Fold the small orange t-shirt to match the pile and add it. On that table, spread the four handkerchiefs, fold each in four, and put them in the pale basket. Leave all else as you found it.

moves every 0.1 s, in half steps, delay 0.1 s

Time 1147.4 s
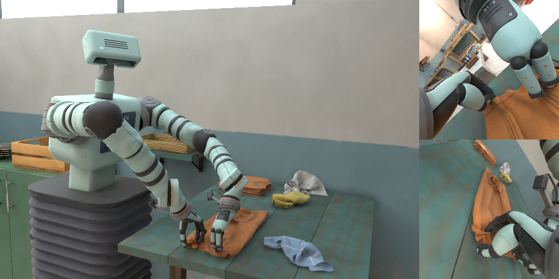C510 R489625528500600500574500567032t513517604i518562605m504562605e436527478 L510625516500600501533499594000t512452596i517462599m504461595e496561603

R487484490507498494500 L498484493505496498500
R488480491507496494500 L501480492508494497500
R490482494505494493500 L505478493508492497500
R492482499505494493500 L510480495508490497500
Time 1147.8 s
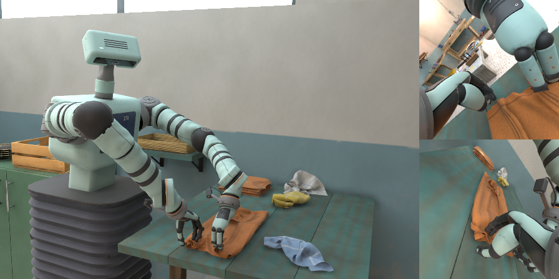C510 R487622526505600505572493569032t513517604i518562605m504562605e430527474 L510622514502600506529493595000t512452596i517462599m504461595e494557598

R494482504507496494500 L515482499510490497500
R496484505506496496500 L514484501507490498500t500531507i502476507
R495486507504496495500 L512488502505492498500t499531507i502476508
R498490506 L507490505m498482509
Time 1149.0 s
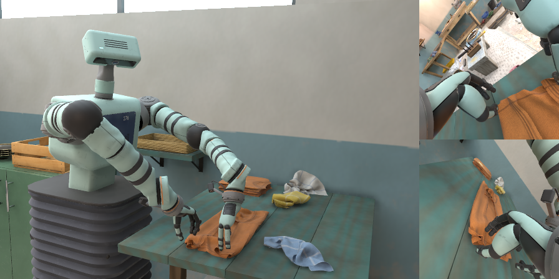C510 R486619526510599510569486571032t513517604i518562605m504562605e427527472 L515619513503599514520486597028t509481600i522438609m501444604e491554594

R499498504 Lt501502502i498498499m501496501
R499498504 Lt502500502i498500499
Li499502498
R499498504 L498498506i499502499m501500500
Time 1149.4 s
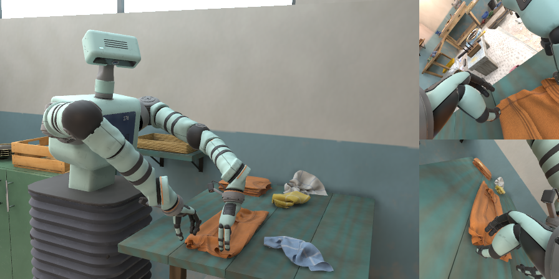C510 R486619526510599510569486571032t513517604i518562605m504562605e427527472 L515619513503599514520486597034t510484603i520437608m502438606e491554594

R502504507 L500502506i499501499
R503510510 L499508508497500501500t501499500i499500499
R505514510 L499514508
R504518512 L501518509497500501500t501499501i499500499
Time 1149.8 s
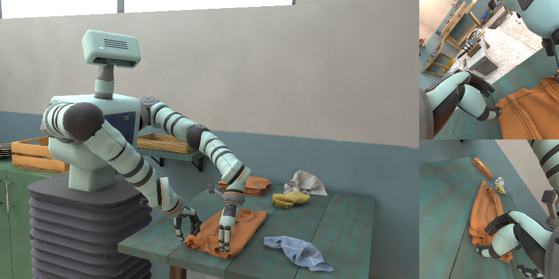C510 R487621528510599510569486571032t513517604i518562605m504562605e428530472 L515621514503599513521487597033t512483604i518439606m503438606e491556594

R503518510 L499518508496500500500
R502514507 L497514507
R499514504 L498512506
R499512502 L498510506
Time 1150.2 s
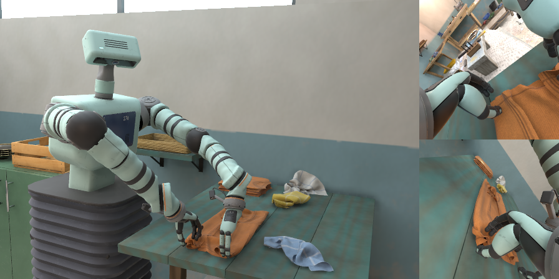C510 R488625529509599510569486571032t513517604i518562605m504562605e429534473 L516625514502599511520489597032t512483604i518439605m503438606e490559594

R497510501 L496508505
R499508504 L496508505
R499506504 L498504506
L498502506
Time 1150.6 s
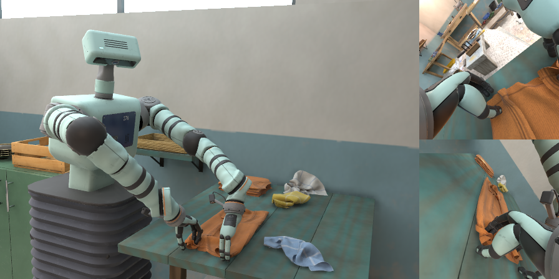C510 R488627529510599510569486571032t512517604i518562605m504562605e429536473 L516628514502599511521489597032t512483605i518439605m503439605e487560592

R499504502502500501500
Lm501500500
Lt501500500i500499500
Rt501500500
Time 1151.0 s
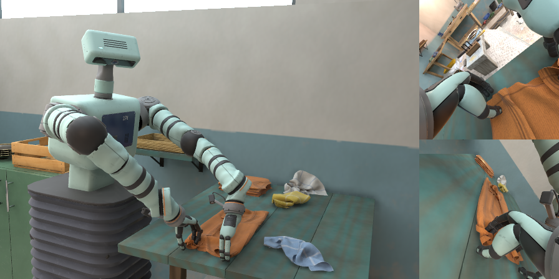C510 R487627529509599510569486571032t512517604i518562605m504562605e430536473 L516628514502599510520489597032t512483605i518439605m504439605e486560591

Rt501502500i500498500m500497500 Lt501496500i500502501m500503500
R500504504t501504500i500497500m500495500 L499500508t500495500i500503501m500505500
R502504505i500496500 L500502511t500495500i500504500
R504504506i500496500m500495500 L500502511t500495500i500506500m500505500
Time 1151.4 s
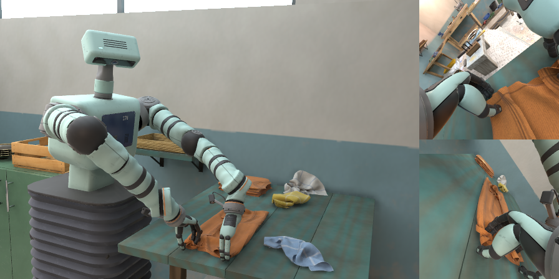C510 R487627529509599510569486571029t512517604i518559605m504558605e430536473 L516628514502599510520490597026t513479605i517439606m504443605e488560592

R506504507m500495500 L499504513t500495500i500507500m500505500
R506506507t501505500i500497500m500495500 L501502513t500495500i500506500m500505500
R505506508t501500500i500497500m500495500 Lt500495500i500507500m500505500
Ri500497500m500495500 L500502511t500495500i500507500m500505500
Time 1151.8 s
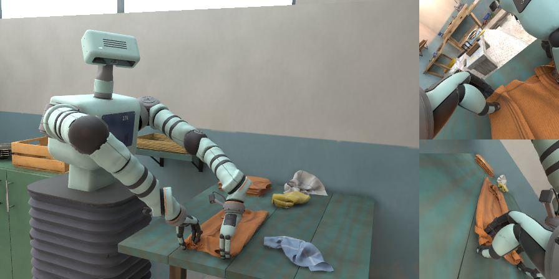C510 R488627530509599510569487571025t512516604i518555605m504552605e431536474 L516628515502599510520489597014t512474605i517447606m504449605e490561595

R504506506i500497500m500495500 L500502511t500495500i500507500m500505500
R506506507i500497500m500495500 L501502509500500500500t500494500i500508499m500505500
R505506508t501502500i500497500m500495500 L501502509t500494500i500508499m500505500
Ri500497501m500495500 L501502509t500493500i500507499m500505500
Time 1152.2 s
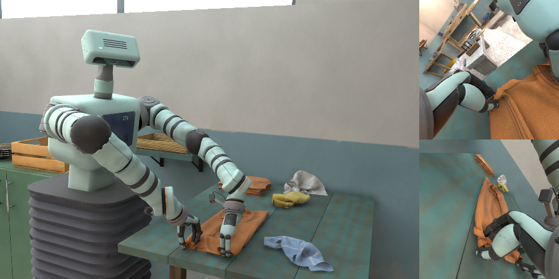C510 R489627531509599510569487571024t512512604i518551605m504546606e432536474 L516628516503599511520489597003t512470605i518454606m504454606e491560596

R504508506t501504500i500497501m500494500 L503504510t501496499i500508498m500506499
Ri500496500m500494499 Lt501498499i500504499m500507499
Rt501505500i500494500m500495499 Lt501487496i499509497m500505498
Ri500494500 Lt503471488i498518492m500508495
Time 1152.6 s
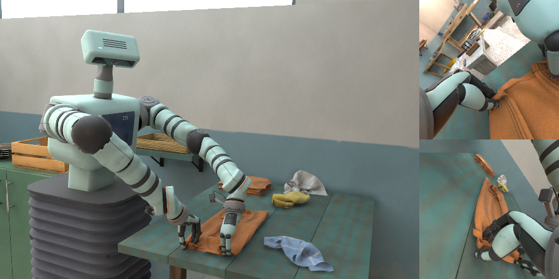C510 R489627531509599509569487571020t512510604i518546606m504540605e432536475 L516628517503599511520489597001t512470606i518456606m504457607e492561597

Ri500494499 Lt506459477i497526485m501512491
Ri500493498 Lt507457474i497528484m501514491
Rt502516499i499493498m500497499 Li497529483
Rt503531493i498486493m501493496 L499504504
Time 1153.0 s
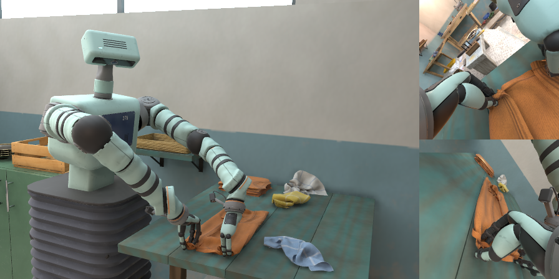C510 R490627531509599509569487571015t512510604i517538604m504538605e432536475 L516628517503599511520489597000t513467605i518455606m504458605e492560597

Rt505544484i497479487m501488492
Rt505538483i497481487m502490493
hold
Rt505536482i497481486
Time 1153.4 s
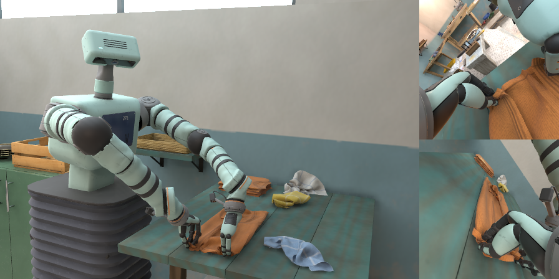C510 R490628531509599510569486571000t513523604i517534602m504534603e432537474 L516628517503599511520489597000t513467605i518455606m504459605e492560597

R501500503500500500500t505537482 L500500504e502496501
R500496504497500501500 L500496506497500501500e509494505
R502488507497500503500t505537481 L501490509495500502500
R501480509497498503500 L502482511
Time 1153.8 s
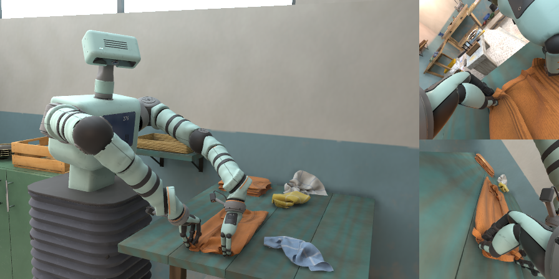C510 R490627532508599509569488572000t513525604i517535603m504534603e433535475 L517627517502600509521491597000t512466605i518455606m504459605e495559599

R500476511496498505500 L502474511496500500500
R501472513494498504500 L501470513494500500500
R501470513494498504500 L503468514493500502500m500513492
R501468513493496506500 L505466515495502502500
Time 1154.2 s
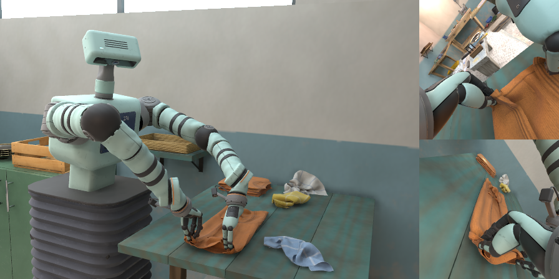C510 R490622534505600505568493573000t513525604i517536603m504534603e437526479 L518622519502600505521495598000t510464605i519456606m504458605e500556605

R504462517493494506500 L506462517495502502500t508462475
R506460517493494506500 L507460520493502502500
R502466516496496505500 L505466519
R501476513497496503500 L503474514497502501500
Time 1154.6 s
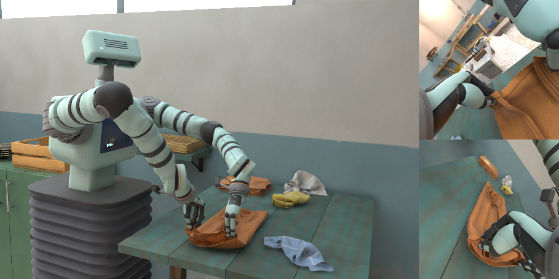C510 R492614537501600501565499576000t513525604i517536603m504534602e442514487 L519614523501600501522499598000t510463604i519456606m504458605e504553612

R500488506
hold
L497498501
hold
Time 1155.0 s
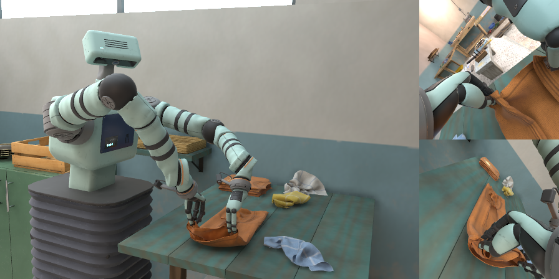C510 R492613537500600500564500577000t513525604i517536603m504534602e443511490 L520613523500600501522499597000t510463604i519456606m504458605e505552613

hold
hold
R498488506 L500488506
R498480510500498500500 L501480509
R499472514500496500500 L505470515
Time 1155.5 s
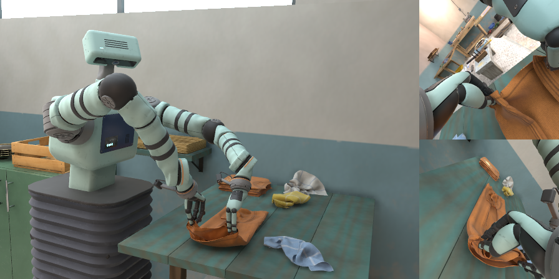C510 R492611538500600500564500577000t513525604i517536603m504534602e443509491 L520611524500600501523499597000t510463604i519456606m504458605e505551614

R501466520500496500500 L507464520500502500500
R503464525499496502500 L508464524e512478520
R503464525499496502500 L509464527500502500500e511478521
R504466527500494500500 L511466528e510484523
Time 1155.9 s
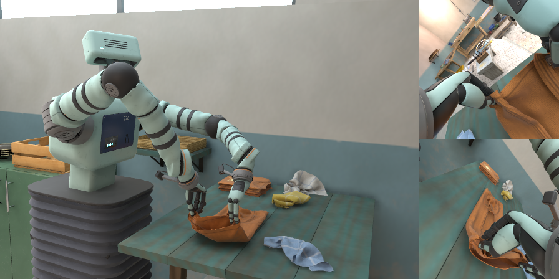C510 R492604542499600500561500579000t513525604i517536603m504534602e444501498 L522605528501600501523499597000t510463604i519456606m504458605e508546619

R505470530500494500500 L512468530499504502500e508488523
R508472533500494500500 L513470533
R510470536500492500500 L514472536500504500500
R511474539500492500500i496479486 L515474538500506500500
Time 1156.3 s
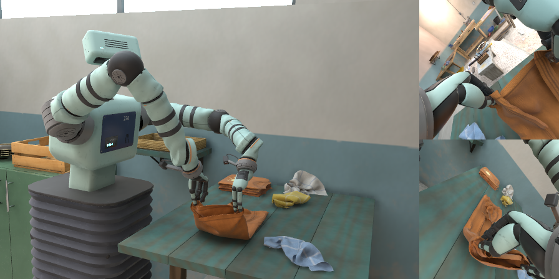C510 R494598549499600500557500582000t513525604i517536603m504534602e446495507 L525598534500600500526500597000t510463604i519456606m504458605e511543626

R512476541501494498500 L515474538
R510480534501494498500 L513480533500504500500
R508486524m501492495 L508486524
R501492513 L502492511
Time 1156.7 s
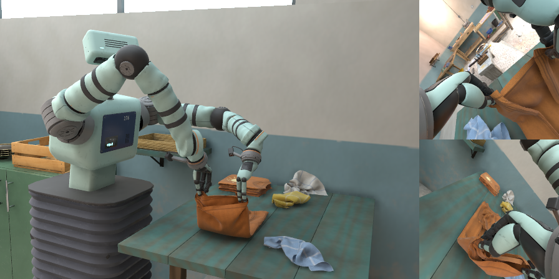C510 R497594556500600500553500585000t513525604i517535603m504533602e448492514 L529594542500600500529500596000t510463604i519456606m503458605e512541632

R499496504500500500500 L499494504
hold
hold
hold
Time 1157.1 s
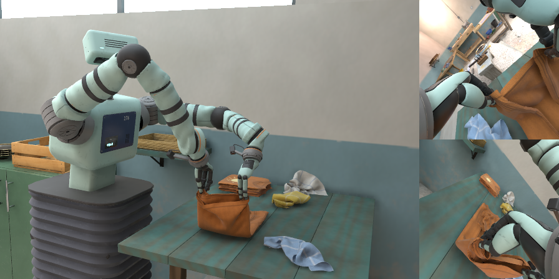C510 R498593557500600500553500585000t513526603i517535603m504533603e448492515 L529593543500600500529500596000t510463604i519456606m503458605e512541632

hold
L496498499
R496496499
L498498499
hold
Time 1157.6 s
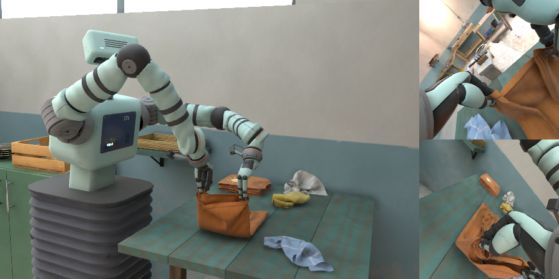C510 R498593557500600500553500585000t513526603i517535603m504533603e448491515 L529593543500600500529500596000t510463604i519456606m503458605e512541632

hold
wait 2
B500502500
B500512500
B500528500
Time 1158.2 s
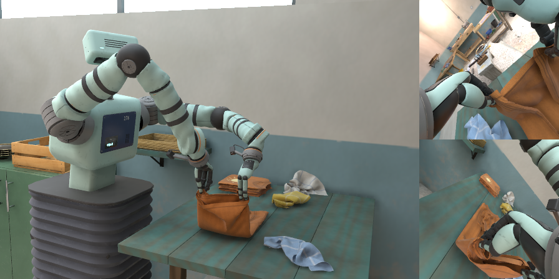C510 R498593557500600500553500585000t513526603i517535603m504533603e449491517 L529593543500600500529500596000t510463604i519456606m503458605e513541634

B500541499
B500549499
B500553500
B500551500
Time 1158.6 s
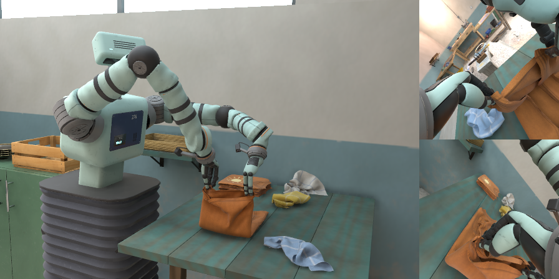C510 R506593576500600500553500585000t513526603i517535603m504533603e457491536 L537593561500600500529500596000t510463604i519456606m503458605e522541653

B500543500
B500530500
B500514500
L493496491503500499500
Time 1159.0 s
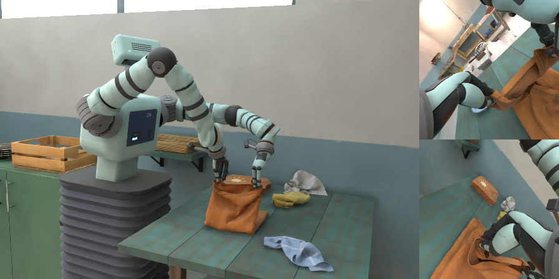C510 R513593591500600500553501585000t513526603i517535603m504533603e462491547 L544593577500600499529501596000t510463604i519456606m503458605e527541664

hold
hold
hold
hold
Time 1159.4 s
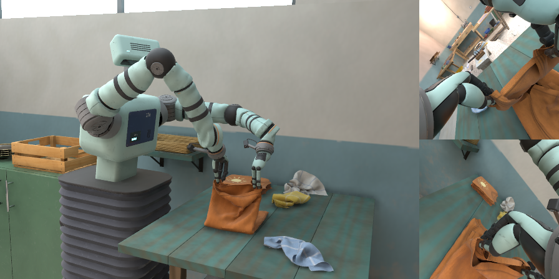C510 R512593589500600501553500585000t513527603i517535603m504533603e462491548 L543593575500600501529499596000t510463604i519456606m503458605e527541665

hold
hold
hold
hold
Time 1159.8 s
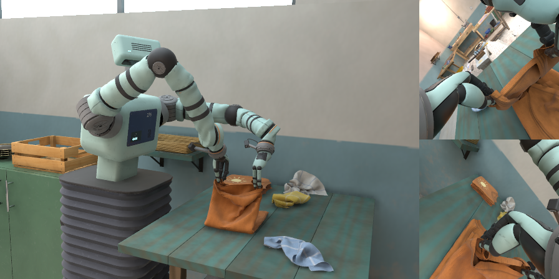C510 R512593590500600500553500585000t513527603i517535603m504533603e462491548 L544593576500600500529500596000t510463604i519456606m503458605e527541665

hold
hold
hold
hold
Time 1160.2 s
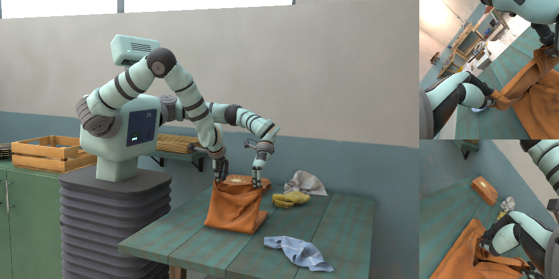C510 R512593590500600500553500585000t513527603i517535603m504533603e462491548 L544593576500600500529500596000t510463604i519456606m503458605e527541665

hold
hold
hold
hold
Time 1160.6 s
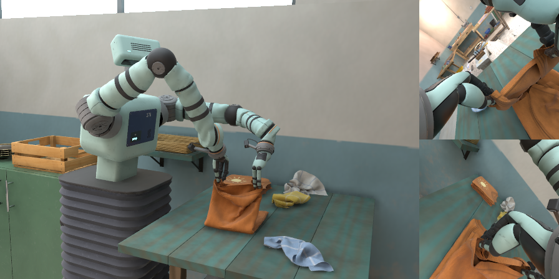C510 R512593590500600500553500585000t513527603i517535603m504533603e462491548 L544593576500600500529500596000t510463604i519456606m503458605e527541665

hold
hold
hold
Re502508490
Re499516474
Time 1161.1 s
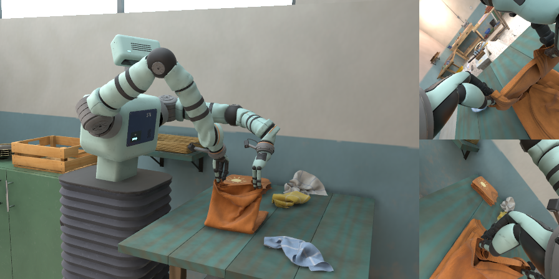C510 R512593590500600500553500585000t513527603i517535603m504533603e462492547 L544593576500600500529500596000t510463604i519456606m503458605e527541665

Re499518470
Re500520472
Re499518474
Re501520477
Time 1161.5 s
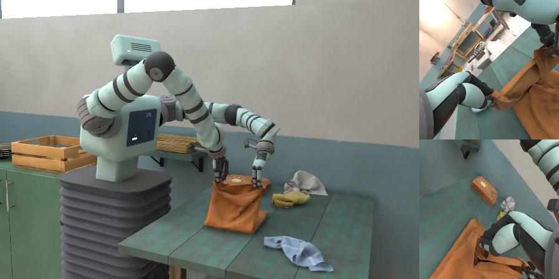C510 R512593590500600500553500585000t513527603i517535603m504533603e462495541 L544593575500600500529500596000t510463604i519456606m503458605e527541665

Re499518476
Re500520478
Re500520478
Re499522476
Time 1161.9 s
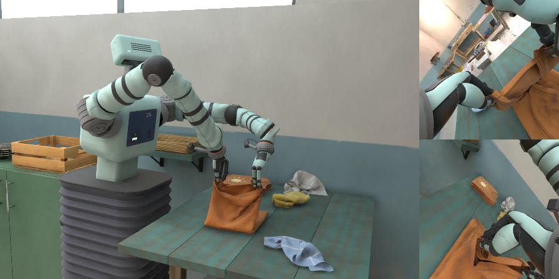C510 R512593590500600500553500585000t513527603i517535603m504533603e461498536 L544593576500600500529500596000t510463604i519456606m503458605e527541665

Re499524476
Re499530474
Re497534469
R499500504e501532477 L500500506
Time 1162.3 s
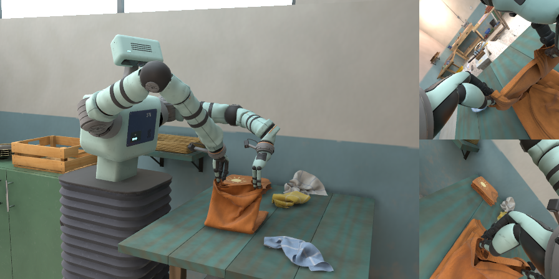C510 R512593590500600500553500585000t513527603i517536603m504533603e460503530 L544593576500600500529500596000t510463604i519457606m503458605e527541665

R503508514495496502500e514526501 L503508514495504502500
R509518527490492505500 L509516527490506505500
R514528540486490508500 L514526540484510507500
R519532546482488508500 L519532546480512507500
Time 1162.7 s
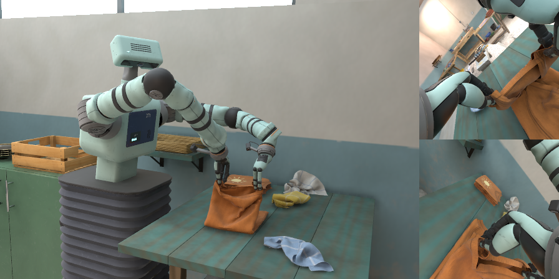C510 R514597595496600494549507587000t512528603i518536603m504534603e466508535 L546597580497600493534507594000t510463604i519456606m503458605e527547670

R517534543482486508500 L517534545481512505500
R515532538482486508500 L514532540483512506500
R511530532482486508500 L511532532482512508500
R510528530483488506500m501490493 L511528528482510508500
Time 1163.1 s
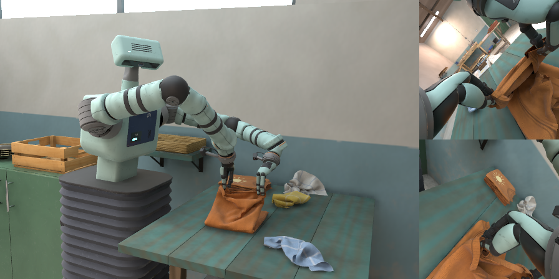C510 R518605603490597479538524589000t512530603i518536603m504535604e474513549 L549605589490597479541523588000t510463604i519457606m503458605e526558677

R509526527483490504500 L510528525486508508500
R507524526483492504500t505530483 L508526524489508506500e485540490
R506524524483494504500e515534549 L507524522490508505500e482542485
R505524519483494504500e513536548 L505524519489506506500e485536479
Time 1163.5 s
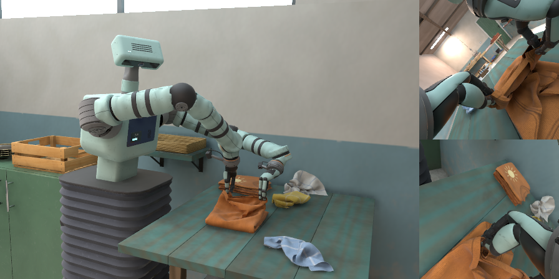C510 R521612609488593465531537588000t512531602i518536603m504536604e478519561 L552611594483594470545534582000t510463604i519457606m503458605e523567677

R504524517483492506500e510534551 L504524517489506506500e485530473
R503520514483492504500e507530548 L503520514490506505500e488524470
R501514509487496501500 L501514509492506503500e492514471
R500506506491496501500 L498508506495504502500e495506474
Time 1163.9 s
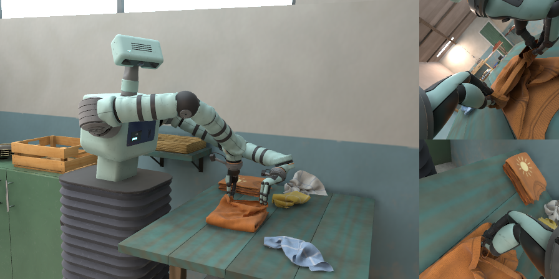C510 R522617612486588454525548584000t512531602i518536603m504536605e480525571 L553616597477590463547543577000t509463604i519457606m503458605e520573672

Le498500484
L496498499
hold
R496498499
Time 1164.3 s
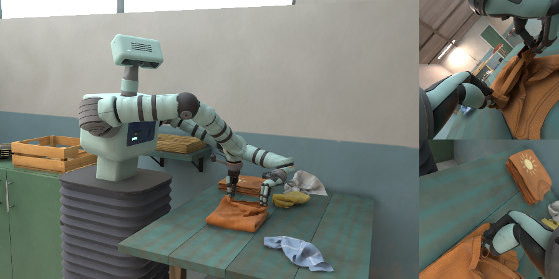C510 R522617612486587452524550583000t512531602i518536603m504536604e480525573 L554617597477590463547544576000t509463604i519457606m503458605e519573671

hold
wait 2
Re504522484
Re505540465
Re503548460
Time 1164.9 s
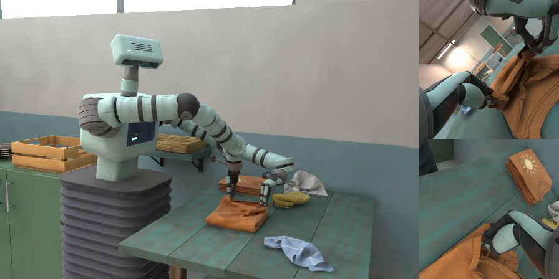C510 R522617612486587452524550583000t512531602i518536603m504536605e480529569 L554617597477590463548544576000t509463604i519457606m503458605e519573671

Re501556464
Re499560470
Re496558477
Re496556483
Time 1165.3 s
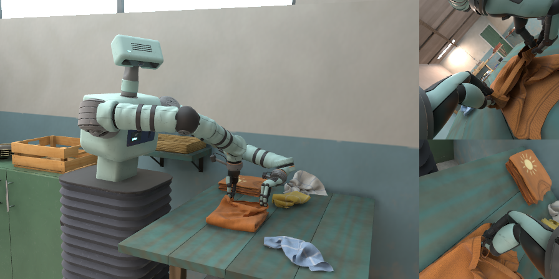C510 R522617612486587452524550583000t512531602i518536603m504536604e480541562 L554617597477590463547544576000t509463604i519457606m503458605e519573671

R499500504498500499500 L497498503
R501502509496500500500 L498502506497502501500
R501504513496498500500 L499504508497502503500
R502506516496498500500 L501506509497502503500
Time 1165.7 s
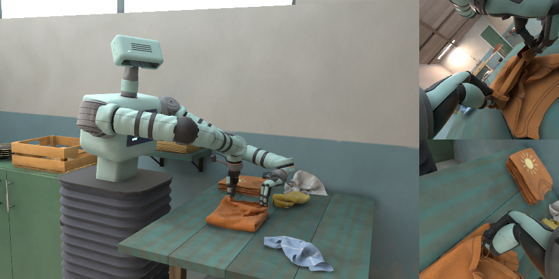C510 R523618613486586451524551582000t512531602i518536603m504536604e480545564 L554618598476589462548545575000t509463604i519457606m503458605e519573670

R502506516496498500500 L502506507495502502500e495500468
R501506515496498500500 L498506506495502502500e493500467
R499508513496498500500 L498508506e497494469
R500508511496498500500 L498506506e500490468
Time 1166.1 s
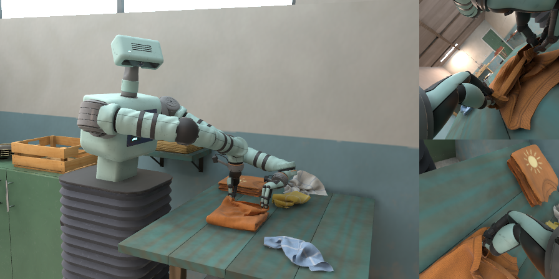C510 R524620617485584447522555581000t512531602i518536603m504536604e480547571 L555620600473587459548549573000t509463604i519457606m503458605e518573665

R501510509496498500500 L498506506500502500500e500482461
R499510508 L496506505e502474456
R498508506498498499500 L492504503500502500500
R499504502 L490500503
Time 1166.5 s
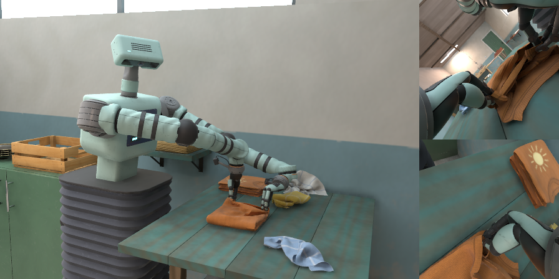C510 R524622619485582445520557580000t512531602i518536603m504536604e479549576 L555623601472587459548550572000t509463604i519457606m503458605e518569658

L492498503500500500500
R496498500
hold
hold
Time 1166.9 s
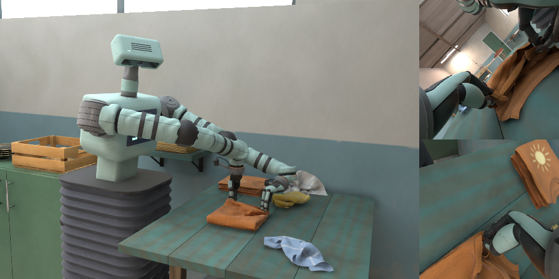C510 R524623619486582445520557580000t512531602i518536603m504536604e479549576 L555624601472587459548550572000t509463604i519457606m503458605e518569657

hold
hold
hold
L491492501
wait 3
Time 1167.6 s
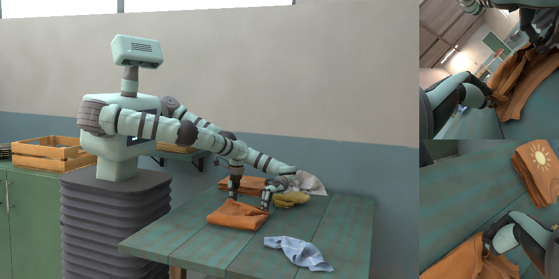C510 R524623619486582445520557580000t512531602i518536603m504536604e479549576 L555623601472587459548550572000t509463604i519457606m503458605e518569657

Rt505527486i497482489m501492494 Lt508468480i496523486m501510493
Rt503511496i500499498m500506499 Lt505488494i498507496m500497499
Rt501491502i501519503m499524503 Lt504512500i499486500m499481502
Rt501483502i501524502m500525502 Lt504524501i500480500m501480500
Rt501480502i500523500m500518499 Lt505526501i499479499m501483499
Rt500488501i499514499m500509498 Lt501516500i500488499m501492499
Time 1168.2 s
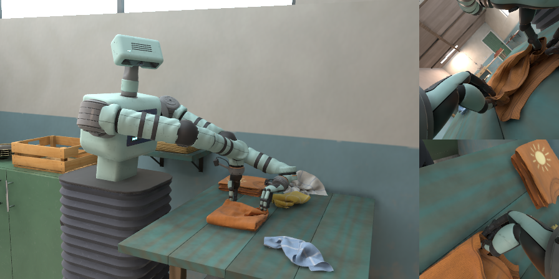C510 R524623619486582445520557580023t513521604i519555606m503558606e479549576 L555623601472587459548550572024t512477604i518442606m503440606e518569657

Rt500496501i499506500 Lt500505500i500496500m500498500
Li500500501
Rt500501500m500501501 Lt500499500
Li500501500
hold
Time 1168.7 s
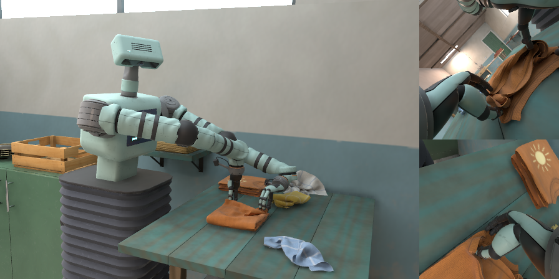C510 R524623619486582445520557580037t513514605i518564605m503565606e479549576 L555623601472587459548550572037t513485604i518436605m503436605e518569657

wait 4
L494494500
L494494500501500498500
R498496499 L493494502
R499496502 L494496504503500497500e500514517
R498496506 L496494505506498496500e497530540
